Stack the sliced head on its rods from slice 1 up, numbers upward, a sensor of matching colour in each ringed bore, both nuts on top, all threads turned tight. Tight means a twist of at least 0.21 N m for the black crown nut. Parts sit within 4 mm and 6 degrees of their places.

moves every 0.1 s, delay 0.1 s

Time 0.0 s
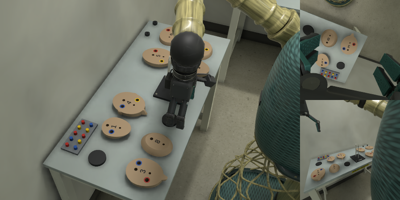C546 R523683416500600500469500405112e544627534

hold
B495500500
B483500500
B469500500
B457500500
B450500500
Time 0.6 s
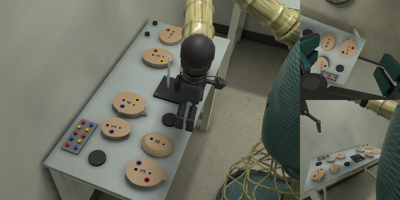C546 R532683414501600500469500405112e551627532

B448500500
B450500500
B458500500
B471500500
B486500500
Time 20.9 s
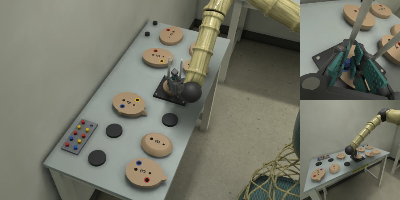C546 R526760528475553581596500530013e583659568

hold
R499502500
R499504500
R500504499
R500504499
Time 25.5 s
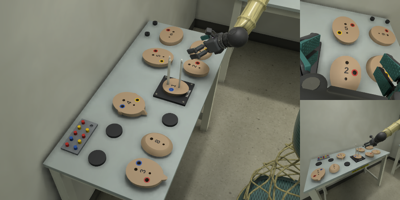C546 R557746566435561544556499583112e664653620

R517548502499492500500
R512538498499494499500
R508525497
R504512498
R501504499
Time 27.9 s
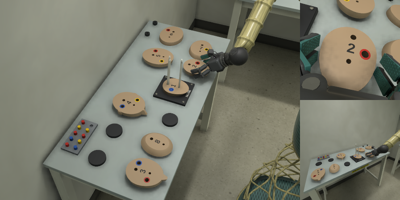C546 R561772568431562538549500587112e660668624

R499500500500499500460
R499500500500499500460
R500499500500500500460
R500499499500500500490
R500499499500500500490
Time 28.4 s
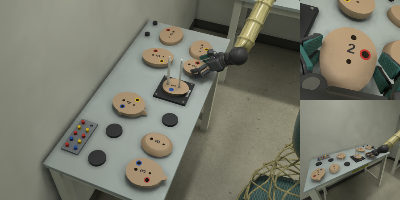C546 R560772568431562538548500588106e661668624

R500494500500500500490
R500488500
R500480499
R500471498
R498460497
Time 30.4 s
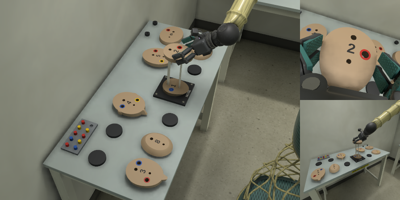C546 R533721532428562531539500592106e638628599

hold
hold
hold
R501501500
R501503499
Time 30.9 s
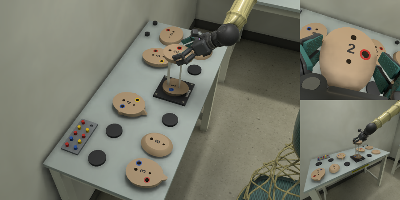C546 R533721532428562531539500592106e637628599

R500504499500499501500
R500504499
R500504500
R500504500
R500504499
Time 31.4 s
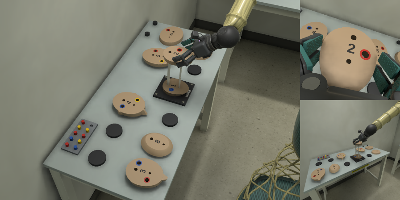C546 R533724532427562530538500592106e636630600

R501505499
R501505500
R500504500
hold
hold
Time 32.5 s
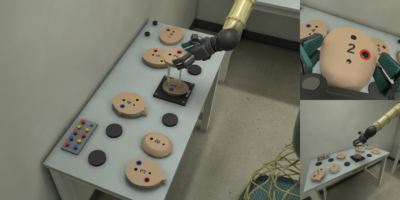C546 R533727532427562530538500592106e635631600

R500523500
R500529499
R500536499499500500500
R500541499
R501543500500500500500
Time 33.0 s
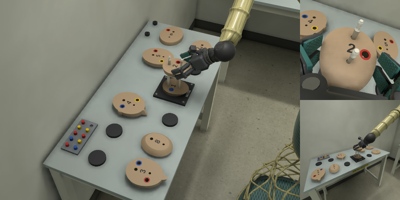C546 R533746532428562530539501592106e625643601

R501542500
R501536499
R500529499e485518497
R500520499
R501513499
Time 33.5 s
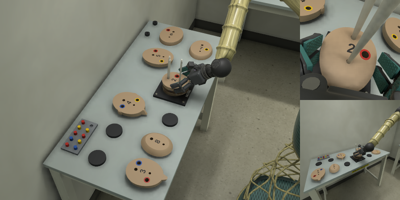C546 R533763532428562530539501592106e617653600

R501506500
hold
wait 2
R500500499500500500510
hold
hold
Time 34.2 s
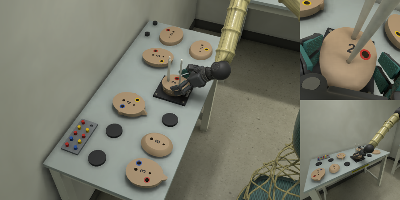C546 R533766532428562530539501592111e615656600

hold
R504496499
R510490496
R518485492
R525483489
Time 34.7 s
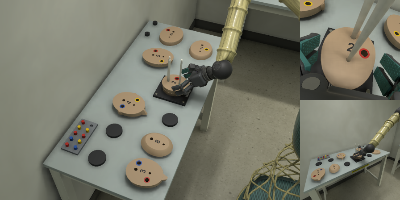C546 R535764532428562530539501592112e616655601

R524483488
R515484489
R506488492
hold
R500499499
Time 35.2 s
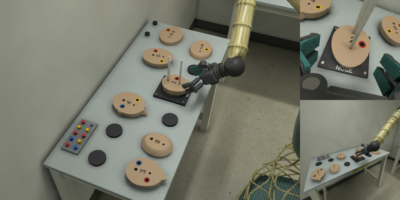C546 R545755526427562530539501592112e620649600

hold
hold
R501491494500500500460
R502480488500500500460
R499468480500500500460
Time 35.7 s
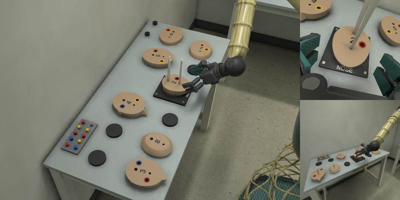C546 R545754525428562530539501592111e620648600

R494459473500500500460
R485456470500497500460
R476458469500494500462
R467463470500491501500
R459469471500488502500e495483484
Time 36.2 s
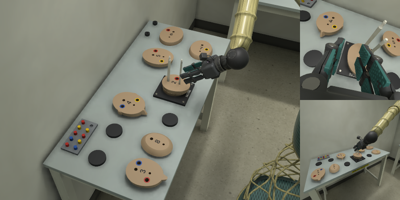C546 R539733511426562527535501594022e618633591

R452477474500486502500
R448483477499485502500
R445490480499485502500
R444495482500485502500
R443500484500484502500
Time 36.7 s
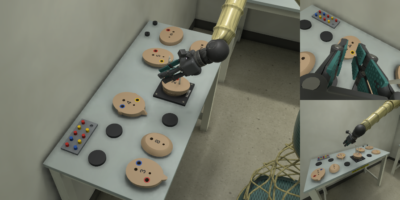C546 R509721496420560505508502600020e611630582

R443504486499483503500
R443508488499483503500
R443512489500483502500
R444515490500484502500
R445517491499484503500
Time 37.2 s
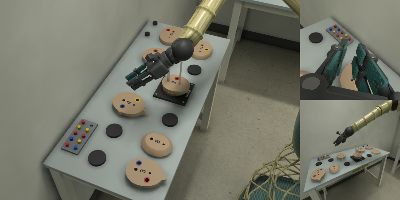C546 R477724488421557480477502597020e597638574

R446521493499484503500
R447525494500485502500
R448528494500486502500
R450531494500486502500
R454536496500487502500
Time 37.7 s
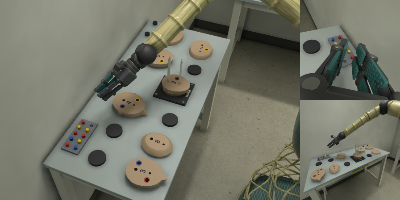C546 R450735484426555460453502588020e583644558

R458540497500490502500
R465545498500494501500
R474546499
R486538501
R494527502
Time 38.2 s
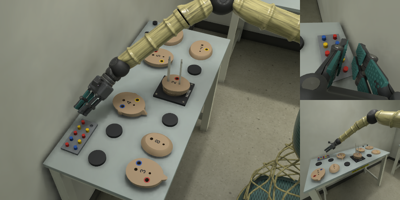C546 R429756481433553448439501579020e567665538

R499514502
R500506501
hold
hold
hold
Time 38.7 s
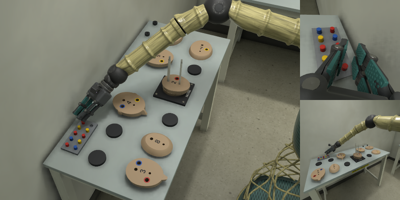C546 R427764482433553449440501580020e566672538

hold
R501500500
hold
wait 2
R500506500
R500512500
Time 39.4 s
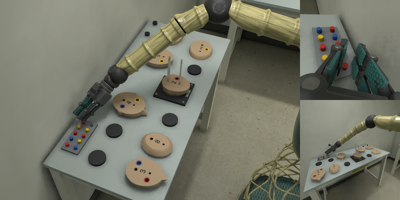C546 R427764482432553449440501580020e566672538

R500514499
R500512499
R500507499
hold
hold
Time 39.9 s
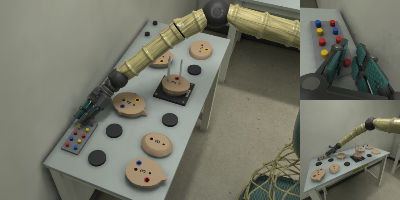C546 R427770482433553449440501580020e565677538

R500500500500500500479
hold
hold
hold
R501498500
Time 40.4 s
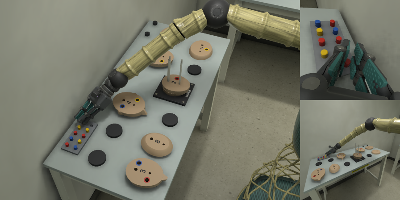C546 R427770482433553449440501580013e565677538

R501494500
R501488501
R507482506500499500500
R515478513500498500500
R528480526500494500500e519478536
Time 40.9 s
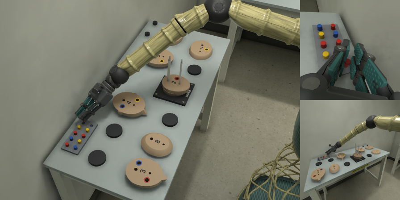C546 R429764484433553448439501580013e566672540

R539484535500491500500e525477545
R545488539499489499500e527479545
R547490539500487499500e528479540
R547491538500487499500e528480536
R547491539500487499500e527481532
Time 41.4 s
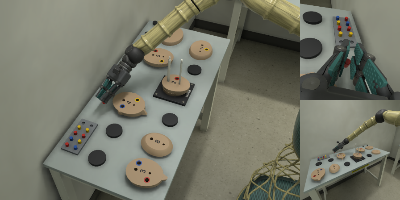C546 R452756503442553437426500568013e580661563

R548493538500486499500
R548494538500486499500
R548494537500485499500
R549494537500485499500
R550495536500486499500
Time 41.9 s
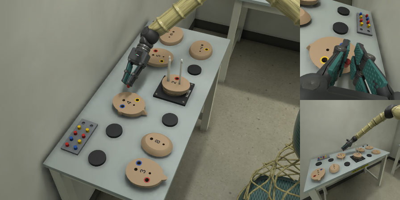C546 R481751525461553424411500545013e599650583

R551495535500486499500
R552496534500486499500
R551497532500486499500
R547498527500488499500
R542500522500490499500
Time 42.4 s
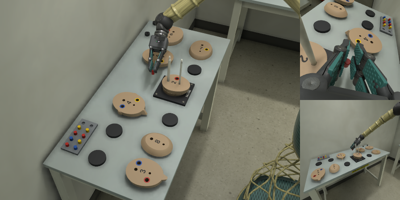C546 R506749542478552418403500525013e612646593

R540501517500491499500
R539503511500491499500
R539507499500491499500
R536511488500492499500
R523511481500494500500
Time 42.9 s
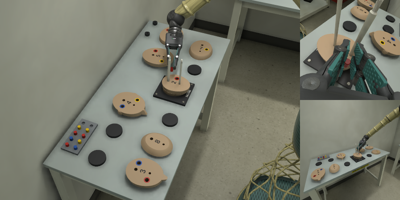C546 R529752546493552415400500508013e624643600

R509508480
R502505488
hold
R501500500500499500500
hold
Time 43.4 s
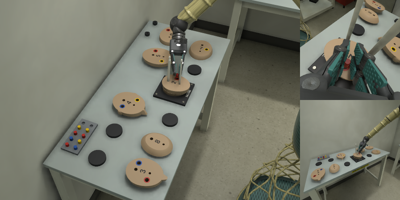C546 R532755540496552415400500505013e622643599

hold
R500499499
hold
R500499499
hold
R500499499
R500499499
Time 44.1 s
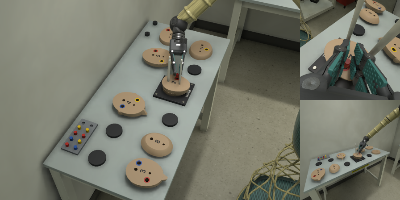C546 R532754540496552415400500505013e622643599

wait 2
R500501500
R500503500
R500504500
R500504499
R500504499
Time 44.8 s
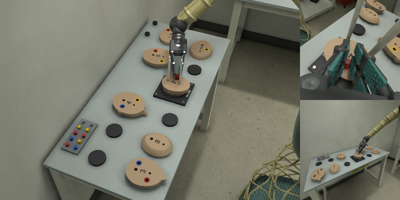C546 R532755540496552415400500505013e622644599

R500504499e500504502
R500504499e501504503
R500504500
R500504500
R500504499
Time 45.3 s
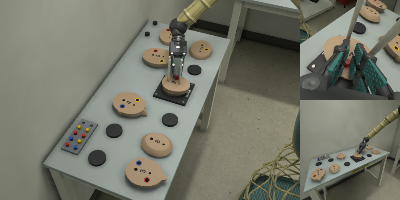C546 R531758540496552415400500505013e621646600

R500502499
hold
R500500500
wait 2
R500500500501500500510
R500500500501500500507
hold
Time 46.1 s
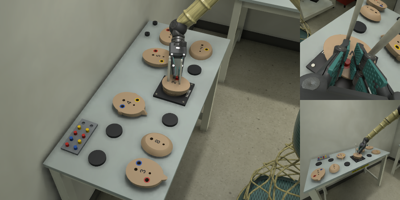C546 R531759540496553415400500505017e621646600

hold
R501497501
R501491505
R500486510
R501484514
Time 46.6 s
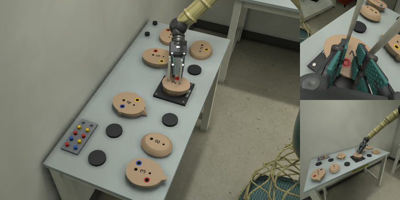C546 R532756542496553415400500505020e623644600

R501483513
R500483509
R500488504
R499494501
hold
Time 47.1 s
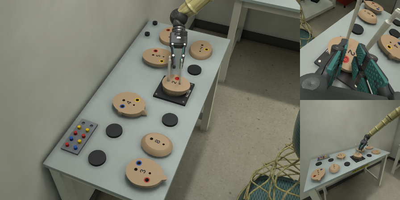C546 R532749547496553415400500505020e626641600

R500500499
hold
hold
R500489501500501500540
R499477502500501500540
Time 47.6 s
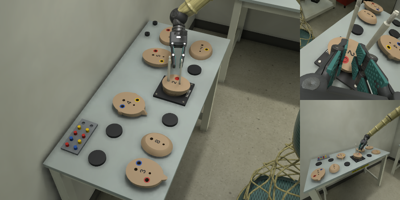C546 R532748547496553415400500505020e626641600

R497465495500500500540
R495459484501500500540
R492464470507500502540
R491473459512501505531e501462473
R490482453515501507500e499462468
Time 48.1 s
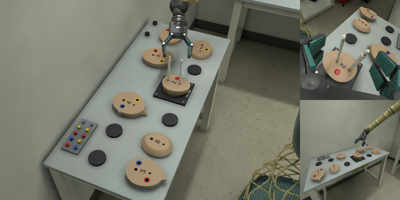C546 R529730538494558419400497506104e629628595

R490489450516501509500e494461462
R489495447517502511500e491461456
R489499444518502513500e489462451
R489502443518501515500e488467449
R489505442518501518500
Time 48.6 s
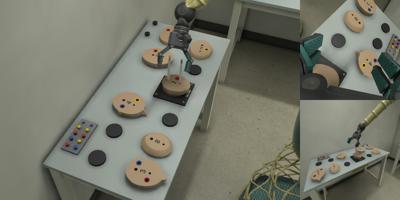C546 R523727506475579444404472504105e624604567

R489508442516500520500
R489509443514499521500
R489511443512499522500
R489513443510498523500
R490514443507497524500
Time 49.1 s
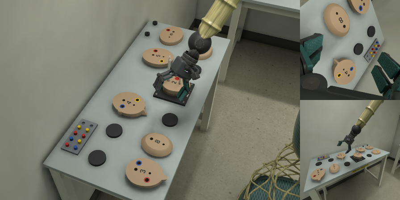C546 R517732475444575464423438490105e612598542

R490516443505496524500e459525477
R490517443502496523500e455533477
R490519442500495522500e452542480
R491522444498494521500e451550480
R491525447497495519500e453553477
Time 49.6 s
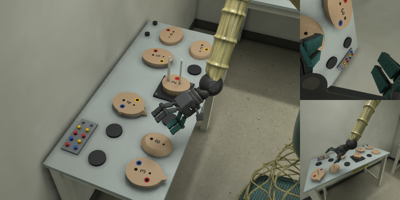C546 R512741447422551463452414482105e593611530

R492528451497497512500e460548472
R494530457498498505500e469539469
R496527471499499502500
R498521486
R499512496
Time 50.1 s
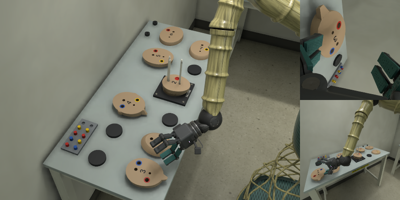C546 R508755425417537458467407483105e575633515

hold
hold
hold
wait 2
R500501500
hold
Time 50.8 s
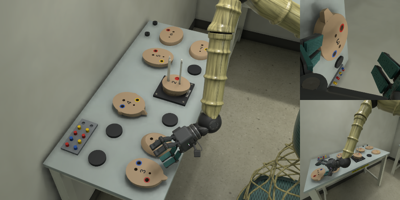C546 R508757425417537458467407483105e573636514

R499501501
hold
hold
hold
R500507499
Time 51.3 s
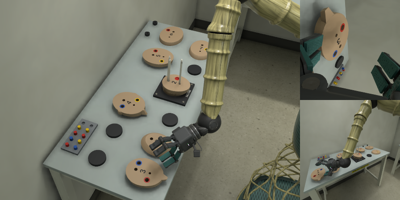C546 R508757425417537458467407483105e573636514

R500516499
R499520498
R497518498
R495510497
R493503496
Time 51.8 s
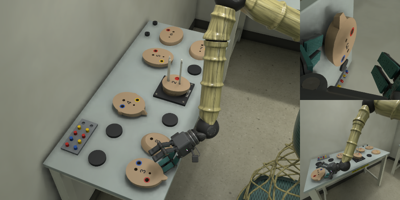C546 R506766424417537458467407483105e569644513

R496499498498500503500
R500498500496500507500e496512503
R503498502495500510500
R504498501494500512500
R503498501494500511500
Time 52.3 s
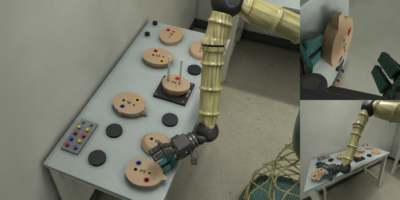C546 R506765424413522456480403490105e566652515

R501499500496500508500
R496499498498500505500
R491500495
R488500493
R489498494
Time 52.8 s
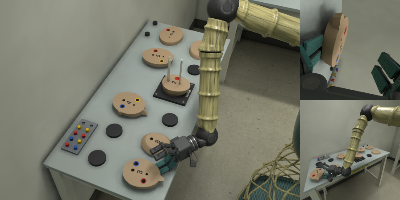C546 R504765423412514455487401494105e565657516

R494495497
R499492500
R501493501
hold
hold
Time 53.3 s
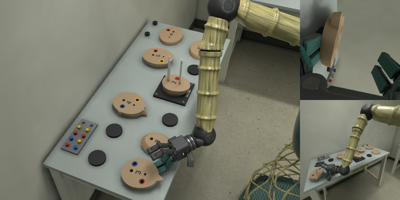C546 R502762422412514455488401494105e565655515

hold
R496502498504500492460
R493503496508501484460
R493501496508501484460
R495501497506500487460
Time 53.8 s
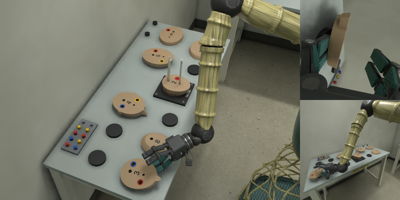C546 R500763421415530457473405487068e567649513

R497501499504500492460
R499499500502500497460
R500499500500500499474
hold
R500494500
